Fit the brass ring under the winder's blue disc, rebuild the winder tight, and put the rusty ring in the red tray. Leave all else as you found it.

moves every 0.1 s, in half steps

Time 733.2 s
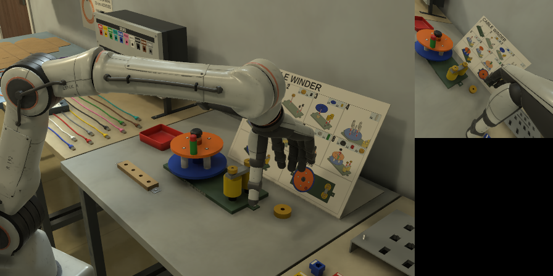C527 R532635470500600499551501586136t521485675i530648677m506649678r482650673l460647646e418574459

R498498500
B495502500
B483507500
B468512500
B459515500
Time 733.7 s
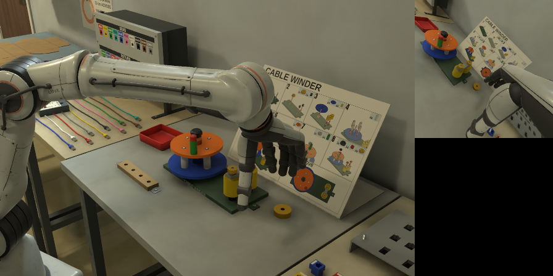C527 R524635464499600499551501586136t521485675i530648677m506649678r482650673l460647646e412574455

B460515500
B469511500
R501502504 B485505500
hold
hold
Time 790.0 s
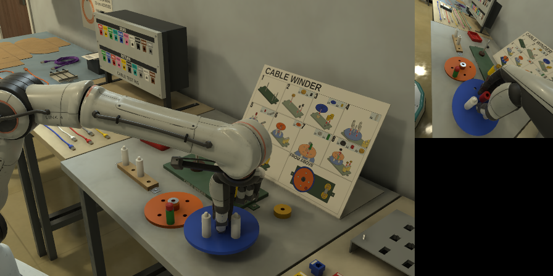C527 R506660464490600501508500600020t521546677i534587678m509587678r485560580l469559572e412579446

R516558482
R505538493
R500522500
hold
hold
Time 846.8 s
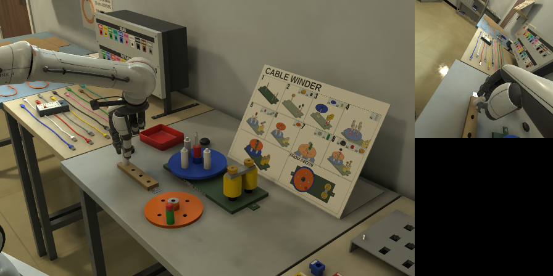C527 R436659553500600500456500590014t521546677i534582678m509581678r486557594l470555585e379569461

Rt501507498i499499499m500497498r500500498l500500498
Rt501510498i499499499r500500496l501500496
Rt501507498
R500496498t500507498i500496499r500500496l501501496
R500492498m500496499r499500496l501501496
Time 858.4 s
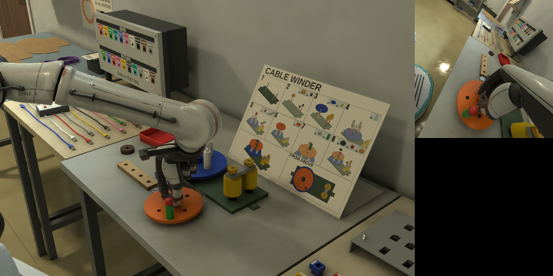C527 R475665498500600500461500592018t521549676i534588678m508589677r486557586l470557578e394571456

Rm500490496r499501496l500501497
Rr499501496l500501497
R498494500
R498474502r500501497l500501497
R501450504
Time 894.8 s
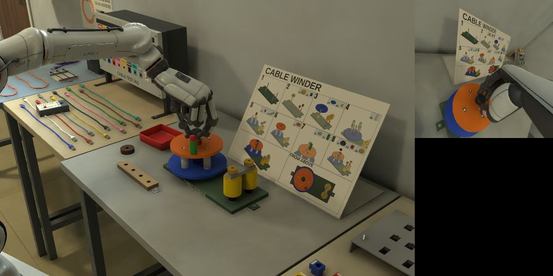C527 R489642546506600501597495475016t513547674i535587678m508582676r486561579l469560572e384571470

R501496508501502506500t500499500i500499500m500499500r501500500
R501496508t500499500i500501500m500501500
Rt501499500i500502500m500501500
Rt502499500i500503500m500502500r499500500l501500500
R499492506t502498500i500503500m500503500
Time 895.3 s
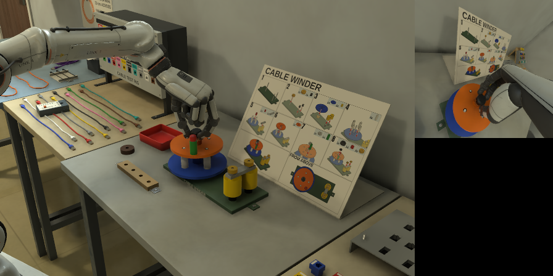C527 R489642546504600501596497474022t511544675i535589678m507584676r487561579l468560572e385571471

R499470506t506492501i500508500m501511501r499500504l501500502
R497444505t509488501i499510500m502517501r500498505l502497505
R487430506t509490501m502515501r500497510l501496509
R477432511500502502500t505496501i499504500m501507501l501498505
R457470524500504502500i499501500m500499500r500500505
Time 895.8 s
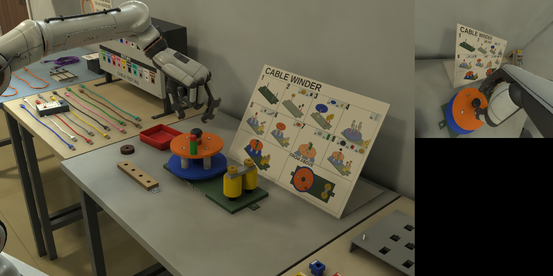C527 R487628549504600501596497473049t521531676i534600678m509603678r486558589l469556580e385571472

R436514535500506502500r500500503l501500502
R425544543498506502500r500500503l500500502
R422556546498506502500l500500502
R420560546498506502500r500499502l500500502
R421560544501506504500
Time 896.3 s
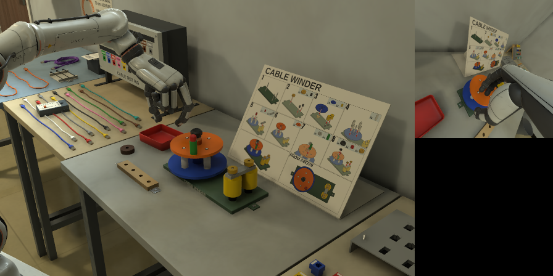C527 R469636559503600501595497468046t521533677i534600678m509600678r486558592l469557582e382572475

R421558544501506504500
R421558544501506504500l501499501
R422558546501506504500l501499501
R424556545501506504500l501499501
R425554543501506504500
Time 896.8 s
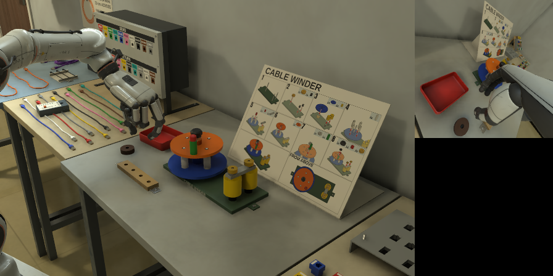C527 R445654573502600500592499461046t521533677i534600678m509600678r486557594l470555584e379574484

R427552541501506504500
R444542532500504502500
R461528522500502502500
R483512508
hold
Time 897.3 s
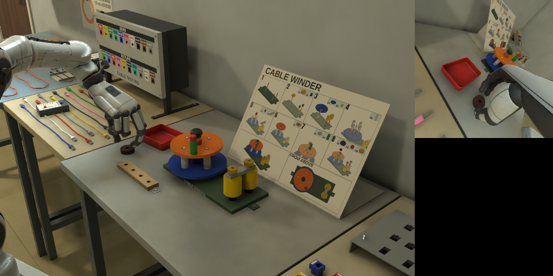C527 R432665581501600500591499458046t521533677i534600678m509600678r486557594l470555584e378577492

hold
hold
R500498498
R499500496
R499502494500502500500
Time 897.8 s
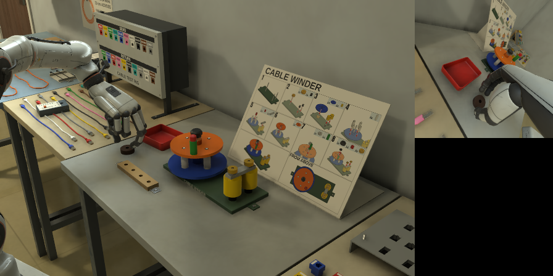C527 R432665581500600500591500458046t521533677i534600678m509600678r486557594l470555584e378577491

R501502494
R501504494
R501504492500500502500
R501504492
R501504494
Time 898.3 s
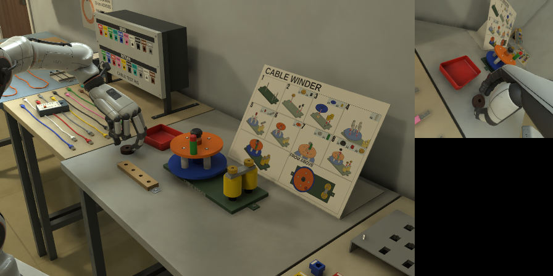C527 R432667580499600500590501457046t521533677i534600678m509600678r486557594l470555584e378577491

R499506496
R500508498
R500510498
R500510498
R499510496
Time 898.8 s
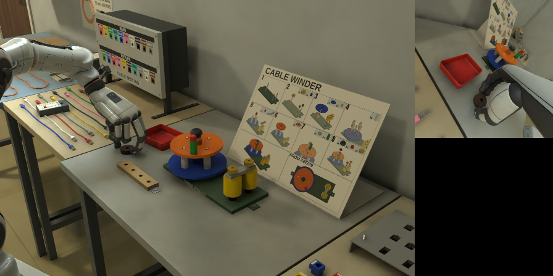C527 R432669580499600500590501457046t521533677i534600678m509600678r486557594l470555584e378577491

R499510496
R500510498
R500498498
hold
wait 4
Rt500504500i500497500m500497500
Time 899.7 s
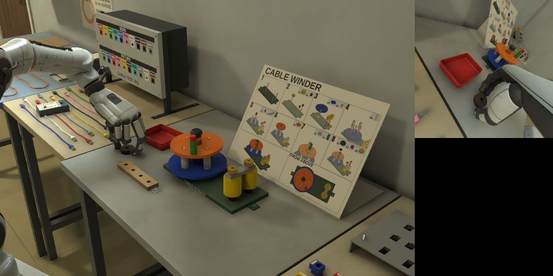C527 R432670580499600500590501457046t521533677i534600678m509600678r486557594l470555584e378577491

Rt500505500i500496500m500496500
Ri500495500m500496500
Rt500504500i500495500m500496500
Rt500499500i500499500m500496500
Rm500499500
Rt501509498i499496499m500497499r500500499l500500499
Rt502519496i499491498m500494498r500500496l500500496
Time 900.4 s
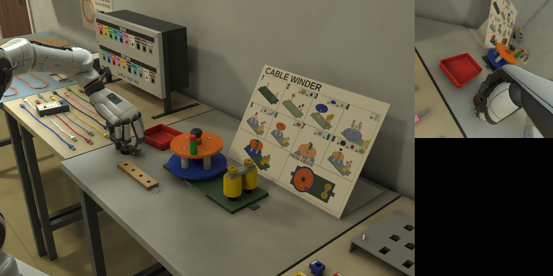C527 R432670580499600500590501457037t521537676i534595678m509594678r486557593l470555584e378577491

Rt502519496l501501496
R500498498t501518496i499491498m499492497r500500496l501501496
Ri499490498r500500496l501501496
R500496498t501518495m499491497r500500496
R500492498r500501496l500501497
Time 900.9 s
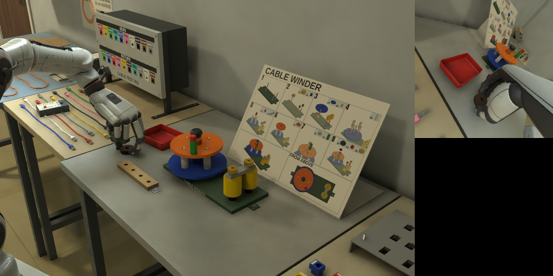C527 R432670580499600500590501457034t521539676i534594678m508594678r486557586l470557577e378577491

R502484500t502519495r499501496l500501497
R504468501i498490497r499501496l500501497
R508456503t502519495i498489497m500490497r499501496l500501497
R527448516t502520495
R545452532t502522494i498488497m500489496r500502498l500501498
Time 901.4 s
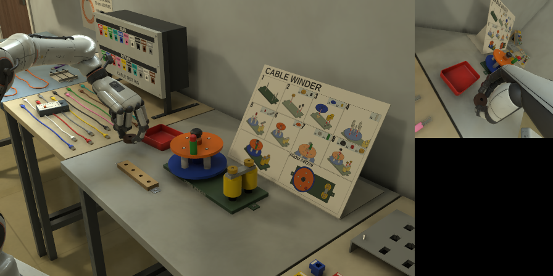C527 R436660583499600500590501457034t521539676i534594678m508594678r486558581l469558573e379577492

R561470542t502524494l500501499
R570486549r500502499
R570494549r499502499
R561496542
R540502527
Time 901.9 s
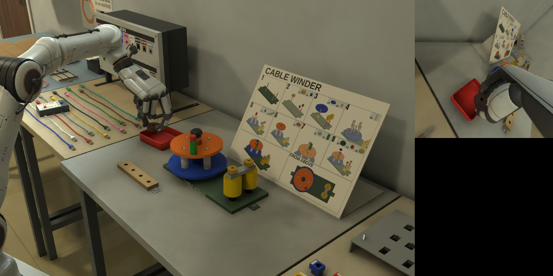C527 R453657595499600499590501457034t521540677i534594678m508594678r485560580l469559572e387588506

R520510513
R507508503
R502500500
hold
hold
hold
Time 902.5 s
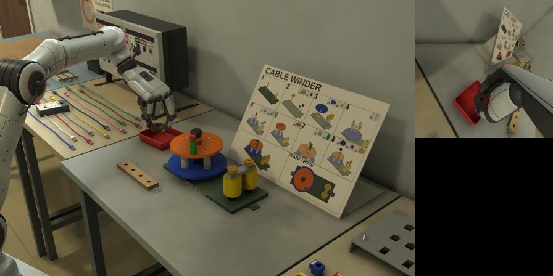C527 R455659597499600500590501457034t521540677i534594678m508594678r485561580l469559572e389590508

hold
hold
R501498496
hold
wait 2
R507514495
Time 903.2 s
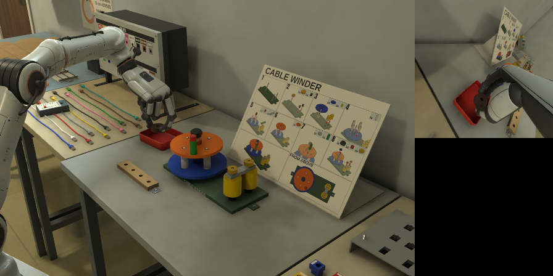C527 R455659596499600500590501457034t521540677i534594678m508594678r485561580l469559572e389590508

R515530494
R513540494
R504536497
R498526498
R498516498
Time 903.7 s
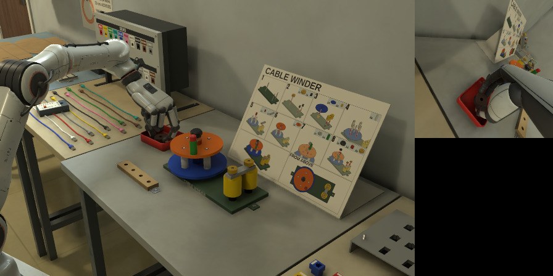C527 R457669596499600500590501457034t521539677i534594678m508594678r485561580l469559572e390590508

R499506496
hold
hold
R500498498
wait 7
R500500498t501517496i498491498m500492497
R500502498t500505499i499497499m500498499r501500500l499500500
Rt500499500i500501500m500501500
Rt500499500i500502500m500501500
Rt500499500i500502500m500502500
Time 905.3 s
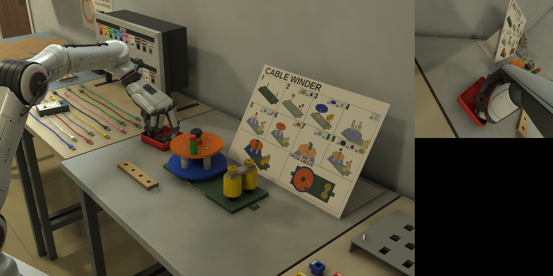C527 R457669596500600500590501457037t521537677i534595678m508595678r486561580l467559572e390590508

R502498498t500498500i500503500m500503500r499500500l501500500
R502478498t500497500i500504500m500504500
R499450496m500504500
R492422487i500501500m500501500r500499502l501499503
R486412474i500499500r500498506l501499504
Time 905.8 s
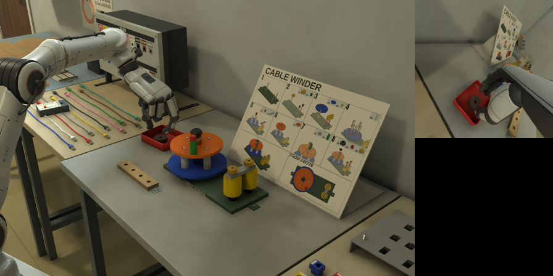C527 R456660595500600500590501457044t521534677i534599678m508600678r486560580l468559573e389589506

R475418455r500498505l502497506
R466434444m501499500r500498509l502496505
R469454452l501497505
R479470465r500499506l501499504
R491488481
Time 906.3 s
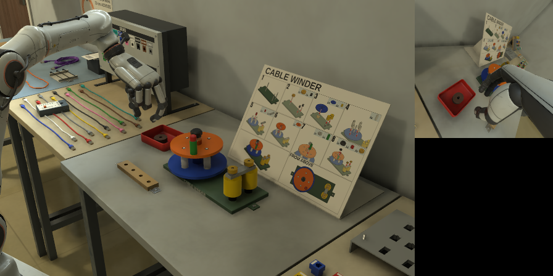C527 R449643583500600501590501457043t521534677i534598678m509598678r486557591l470555582e384579494

Rr500500503l501500502
Rl500500502
Rt500501500
Rl500501502
hold
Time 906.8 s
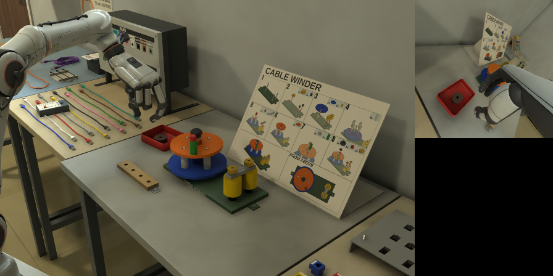C527 R449643583499600500590501457042t521535677i534598678m509598678r486557594l470555584e383579494

hold
hold
hold
hold
hold
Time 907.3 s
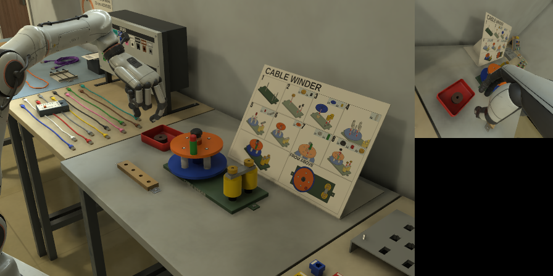C527 R449643583499600500590501457042t521535677i534598678m509598678r486557594l470556585e383579494

done
